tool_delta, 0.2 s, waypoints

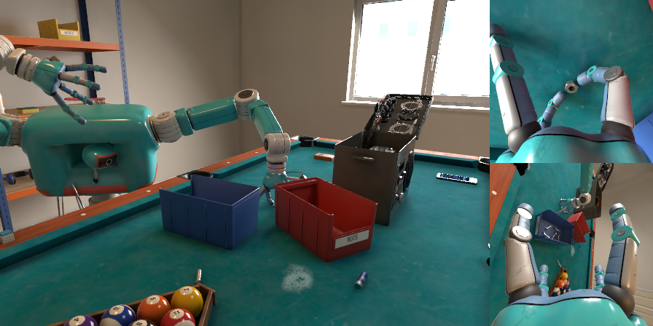R -382 58 837, 82 45 34, 50 -31 -80, 126, tips 0 -73 123, 72 0 123, 0 72 123, -72 0 123. L 100 433 1000, 0 100 0, 43 0 -90, 28, tips 0 21 111, 95 0 109, 0 -21 111, -96 0 108. Camera 433, 0 27 96, 100 0 0

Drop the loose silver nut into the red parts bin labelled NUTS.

R500500500500500500500 L500500502500500500485t500492500i501500499m500508500r501500501
